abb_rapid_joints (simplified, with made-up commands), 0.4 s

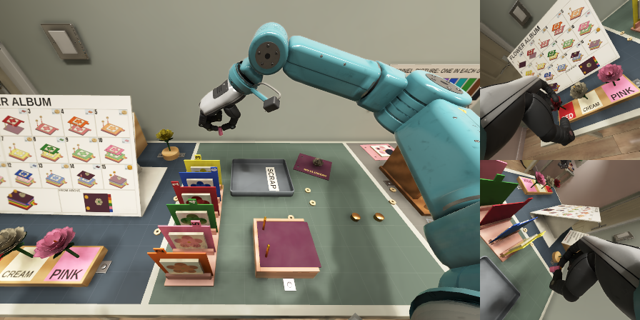R joints 117 50 -81 103 91 -65 -18, 604 -183 169, 31 -15 -94, 41 91 -1, 1, tips 18 34 106, 19 56 108, 7 44 65. L joints 85 79 -44 125 81 -81 31, 499 328 147, 0 0 -100, -98 22 0, 24, tips 16 -19 106, 17 -74 108, 6 -43 74. Torso joints 144. Base. Head -28 40. Camera 220 -40 404, 68 -36 -64, -47 -88 0
T_ROB_R: MoveAbsJ [116.8,50.4,-80.5,102.6,90.8,-65.2,-17.5], v10, fine, tool0;
T_ROB_R: g_MoveTo 0.6;
T_ROB_R: Set_thumb [17.8,34.2,106.2];
T_ROB_R: Set_index [19.0,55.8,107.8];
T_ROB_R: Set_middle [6.6,43.8,65.2];
T_ROB_L: MoveAbsJ [85.4,78.7,-44.0,125.0,81.1,-81.0,31.4], v10, fine, tool0;
T_ROB_L: g_MoveTo 24.3;
T_ROB_L: Set_thumb [16.3,-19.4,106.4];
T_ROB_L: Set_index [16.9,-74.1,108.1];
T_ROB_L: Set_middle [6.4,-43.3,73.8];
Set_torso [143.8];
Set_base [0.0,0.0,0.0];
Set_head [-28.0,40.0];

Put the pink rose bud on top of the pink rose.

T_ROB_R: MoveAbsJ [121.1,36.9,-81.4,101.9,88.8,-65.9,-7.2], v300, fine, tool0;
T_ROB_R: g_MoveTo 0.0;
T_ROB_R: Set_thumb [18.4,36.6,104.8];
T_ROB_R: Set_index [19.5,52.3,106.6];
T_ROB_R: Set_middle [6.6,43.8,65.9];
T_ROB_L: MoveAbsJ [85.3,78.8,-44.1,124.9,81.1,-80.9,31.4], v10, fine, tool0;
T_ROB_L: g_MoveTo 24.4;
T_ROB_L: Set_thumb [16.3,-18.9,106.9];
T_ROB_L: Set_index [16.9,-74.2,108.1];
T_ROB_L: Set_middle [6.4,-43.5,74.1];
Set_base [0.0,0.1,0.0];
